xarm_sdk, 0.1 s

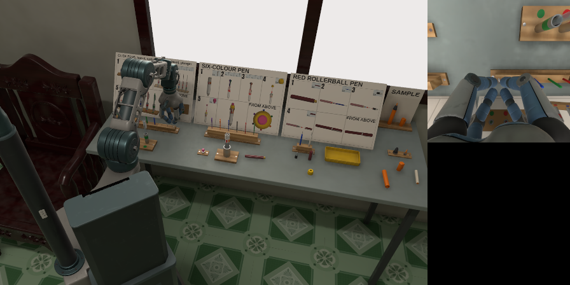R 508 -435 76, -1 1 -100, 100 4 -1, 16, tips 0 -17 157, 17 0 158, 0 17 158, -17 0 158. Base. Camera -788 61 1181, 64 -36 -68, -49 -87 -1
arm.set_servo_cartesian([507.9, -434.6, 76.0, -179.6, -0.6, 92.4])
arm.set_gripper_position(82)
arm.move_thumb(0.0, -17.1, 157.3)
arm.move_index(17.4, 0.0, 157.6)
arm.move_middle(0.0, 17.4, 157.8)
arm.move_ring(-17.2, 0.0, 157.6)
base.move(0.0, 0.0, 0.0)

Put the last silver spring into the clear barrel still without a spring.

arm.set_servo_cartesian([508.0, -434.7, 52.9, -179.9, -0.1, 92.4])
arm.set_gripper_position(25)
arm.move_thumb(0.0, -12.1, 157.3)
arm.move_index(12.4, 0.0, 157.6)
arm.move_middle(0.0, 11.4, 157.8)
arm.move_ring(-12.2, 0.0, 157.6)
base.move(-0.2, 0.0, 0.0)
